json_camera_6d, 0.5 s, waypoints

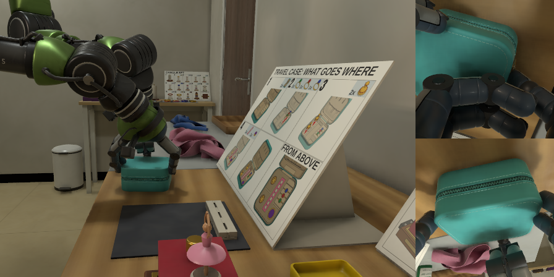R -127 57 665, -5 72 69, -99 -10 3, 91, tips 0 -52 145, 12 57 146, -12 56 146. L -139 52 725, 11 99 -7, -12 8 99, 0, tips 0 30 146, 12 22 98, -12 22 98. Base. Camera 1040, 3 -98 -20
{"right": {"position": [-0.127, 0.057, 0.665], "rotation": [-0.094, 0.682, -0.725, -0.994, -0.104, 0.031], "gripper": 0.091, "thumb": [0.000, -0.052, 0.145], "index": [0.012, 0.057, 0.146], "middle": [-0.012, 0.056, 0.146]}, "left": {"position": [-0.139, 0.052, 0.725], "rotation": [-0.986, 0.104, -0.132, -0.124, 0.083, 0.989], "gripper": 0.000, "thumb": [0.000, 0.030, 0.146], "index": [0.012, 0.022, 0.098], "middle": [-0.012, 0.022, 0.098]}, "base": [0.000, 0.000, 0.000]}

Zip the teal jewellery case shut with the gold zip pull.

{"right": {"position": [-0.126, 0.057, 0.666], "rotation": [-0.096, 0.681, -0.726, -0.994, -0.098, 0.039], "gripper": 0.076, "thumb": [0.000, -0.026, 0.143], "index": [0.012, 0.030, 0.146], "middle": [-0.012, 0.029, 0.146]}, "left": {"position": [-0.163, 0.049, 0.723], "rotation": [-0.822, 0.071, -0.565, -0.529, 0.272, 0.804], "gripper": 0.000, "thumb": [0.000, 0.027, 0.146], "index": [0.012, 0.021, 0.098], "middle": [-0.012, 0.022, 0.098]}, "base": [0.000, 0.000, 0.000]}
